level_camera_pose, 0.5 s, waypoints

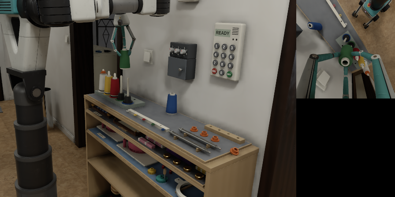R -118 180 1461, 10 99 10, -87 4 49, 41, tips 0 -25 199, 24 14 199, -24 14 199. Base. Camera 477, 1 28 96, 100 -3 0
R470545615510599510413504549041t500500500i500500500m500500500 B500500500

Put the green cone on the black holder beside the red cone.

R465552621510599511413504548026t500515496i479487493m522488493
